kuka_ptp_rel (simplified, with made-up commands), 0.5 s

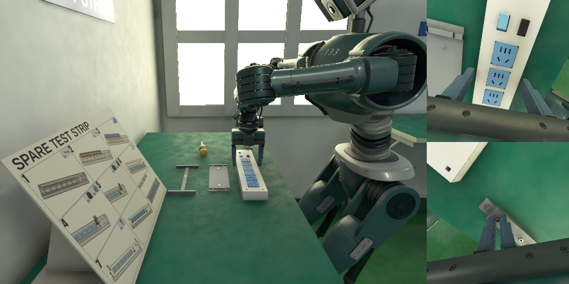R joints 84 76 -112 131 -110 71 2, 301 -292 30, -1 0 -100, 84 -54 0, 9. L joints 86 7 -108 103 -98 73 8, 337 -41 37, 0 0 -100, -100 0 0, 80. Torso joints 387. Base. Camera 453 887 402, 0 -96 -30, -100 0 0

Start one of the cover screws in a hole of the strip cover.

R: PTP_REL {A1 1.70, A2 0.86, A3 1.54, A4 1.50, A5 2.24, A6 2.38, A7 -0.73}
R: GRIP(0.0)
L: PTP_REL {A1 1.47, A2 0.66, A3 1.30, A4 1.32, A5 1.47, A6 1.17, A7 0.12}
